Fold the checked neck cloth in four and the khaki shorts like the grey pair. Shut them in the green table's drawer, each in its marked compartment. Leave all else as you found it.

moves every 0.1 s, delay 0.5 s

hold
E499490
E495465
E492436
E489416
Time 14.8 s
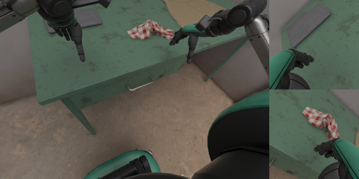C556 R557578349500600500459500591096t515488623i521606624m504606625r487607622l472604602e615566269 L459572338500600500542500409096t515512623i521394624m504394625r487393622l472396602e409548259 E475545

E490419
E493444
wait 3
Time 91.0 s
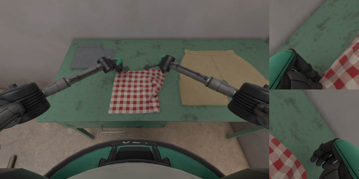C557 R547646383525596515494486599040t515519624i521574625m504574625r488575621l472576609e584576286 L476651384503599513477514404000t515463626i521449626m505449626r488453622l473451609e423577288 E500556

R513475502497501504500
R513477501497501505500
R511483499497500505500
R510489496497499504500
R508493492497498503500
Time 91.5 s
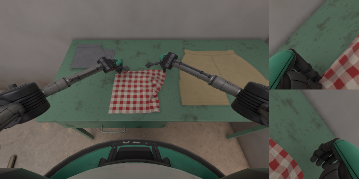C557 R548643384524596514494487599040t515519624i521574625m504574625r488575621l472576609e587574286 L476651383503599513477513404000t515463626i521449626m505449626r488453622l473451609e423577288 E500556

R508493488498498503500
R507494483498498504500
R507495478498499504500
R506495474498499503500
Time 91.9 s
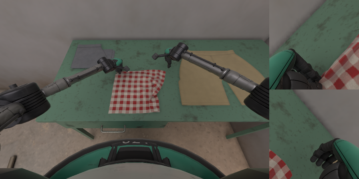C557 R553634384518598510496491599040t515519624i521574625m504574625r488575621l472576609e593570286 L476651384503599513477513404000t515463626i521449626m505449626r488453622l473451609e423577288 E500556

R505496470498499503500
R504496467498498504500
R503497463497498504500
R502497459497498503500
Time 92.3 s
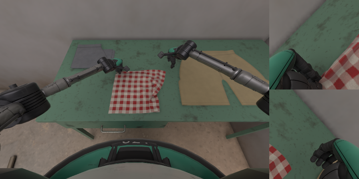C557 R556631379512599507493494600040t515519624i521574625m504574625r488575621l472576609e599568282 L476651384503599513477513404000t515463626i521449626m505449626r488453622l473451609e423577288 E500556

R501498457497498503500e522486476
R501499458498499503500
R500500462498499503500
R499500469498499502500
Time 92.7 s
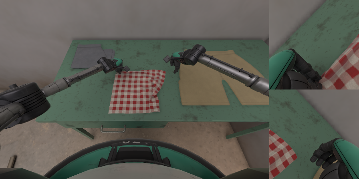C557 R558629367507600504492496600040t515519624i521574625m504574625r488575621l472576609e608566274 L476651384503599513477513404000t515463626i521449626m505449626r488453622l473451609e423577288 E500556

R499500479
R499500489499500501500
hold
hold
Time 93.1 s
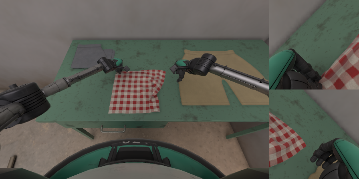C557 R559628350503600502490499599040t515519624i521574625m504574625r488575621l472576609e617561264 L476651384503599513477514404000t515463626i521449626m505449626r488453622l473451609e423577288 E500556

hold
hold
R498500499
R495500498
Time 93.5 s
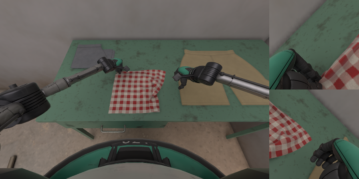C557 R558628341500600500489500599040t515519624i521574625m504574625r488575621l472576609e621558258 L476651384503599513477514404000t515463626i521449626m505449626r488453622l473451609e423577288 E500556

R491500497
R488500496
R486500495500501500500
R484501494
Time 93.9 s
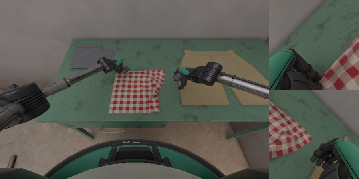C557 R558628341500600500489500599040t515519624i521574625m504574625r488575621l472576609e621558258 L476651384503599513477514404000t515463626i521449626m505449626r488453622l473451609e423577288 E500556

R481502493500501500500
R480502492499502500500
R478503492
R477504492500501500500
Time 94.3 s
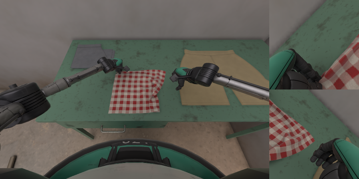C557 R554628339500600500489500599040t515519624i521574625m504574625r488575621l472576609e620560259 L476651384503599513477513404000t515463626i521449626m505449626r488453622l473451609e423577288 E500556

R477505492500501500500e489512510
R477505493500502500500e488512510
R478505493
R478506493500502500500
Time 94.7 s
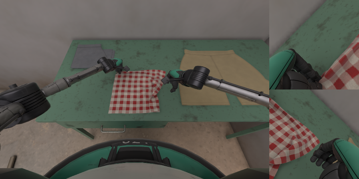C557 R547629337500600499491501600040t515519624i521574625m504574625r488575621l472576609e617564261 L476651384503599513477514404000t515463626i521449626m505449626r488453622l473451609e423577288 E500556

R479508493
R480508494499501500500
R481507494499501500500
R481508494500502500500
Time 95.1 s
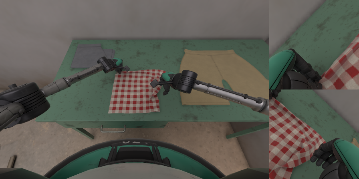C557 R537631334500600499494501600040t515519624i521574625m504574625r488575621l472576609e613568265 L476651383503599513477513404000t515463626i521449626m505449626r488453622l473451609e423577288 E500556

R481509495
R481510495500501500500
R481511495
R481514495
